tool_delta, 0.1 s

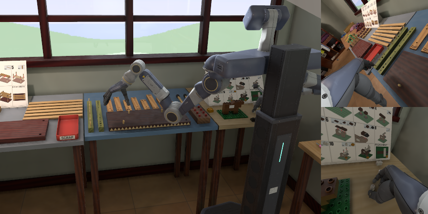R 625 778 1831, -37 90 22, 40 -6 91, 12, tips 16 27 124, 15 67 126, 7 42 72, -10 41 66, -22 39 59. L -210 637 1532, 0 100 0, 99 0 -13, 96, tips 15 12 123, 21 -106 124, 4 -106 125, -13 -107 122, -28 -104 102. Base. Camera 804, 1 39 92, 100 -3 0

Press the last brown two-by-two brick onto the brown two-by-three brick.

R510502480500500500501t500500500i500500500m500501501r500500501l501500500 L500500500 B500500500
